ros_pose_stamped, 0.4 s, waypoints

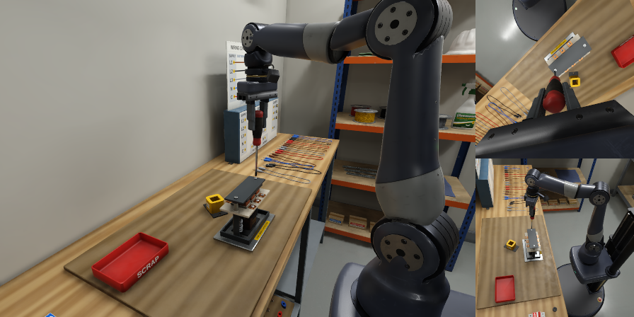R 439 -184 324, 0 0 -100, 44 90 -1, 33. Base. Camera 194 477 489, 39 -85 -36, -91 -42 -1
pose: {position: {x: 0.4386, y: -0.1838, z: 0.3235}, orientation: {x: -0.228, y: -0.974, z: 0.002, w: 0.001}}
gripper: {position: 0.0328}
base: {forward: 0.0000, left: 0.0000, turn_left: 0.000}

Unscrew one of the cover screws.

pose: {position: {x: 0.4403, y: -0.1824, z: 0.3241}, orientation: {x: -0.646, y: -0.764, z: 0.003, w: 0.002}}
gripper: {position: 0.0000}
